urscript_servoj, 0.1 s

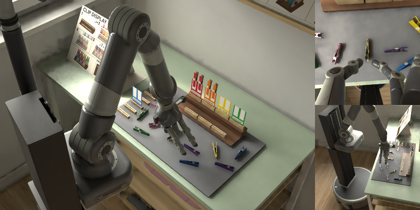R joints -16 24 2 136 -19 14 114, 444 115 62, 14 0 -99, 9 -100 1, 24, tips 0 -25 176, 30 125 157, 0 22 178, -30 125 157. Torso joints 731. Base. Camera -231 -852 1361, 38 61 -69, 84 -54 0
servoj([-0.2872, 0.4264, 0.0372, 2.3736, -0.3367, 0.2521, 1.9965])
rq_move(215)
set_thumb([0.000, -0.025, 0.176])
set_index([0.030, 0.125, 0.157])
set_middle([0.000, 0.022, 0.178])
set_ring([-0.030, 0.125, 0.157])
set_torso([0.731])
set_base([0.000, 0.000, 0.0000])

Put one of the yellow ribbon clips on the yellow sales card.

servoj([-0.3115, 0.4692, 0.0117, 2.3689, -0.3344, 0.2096, 2.0201])
set_thumb([0.000, -0.025, 0.175])
set_index([0.030, 0.124, 0.157])
set_middle([0.000, 0.023, 0.177])
set_base([0.000, 0.000, -0.0002])
